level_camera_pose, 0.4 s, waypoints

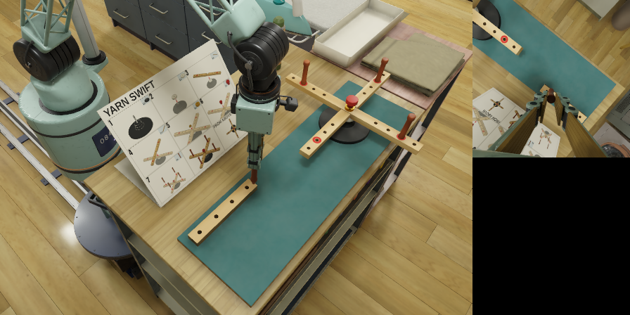R 48 777 606, 0 100 1, -21 1 -98, 20. Base. Camera 995, 0 79 62, 100 0 0
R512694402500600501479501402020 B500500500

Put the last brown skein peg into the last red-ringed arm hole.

R540689425503600503479503402010
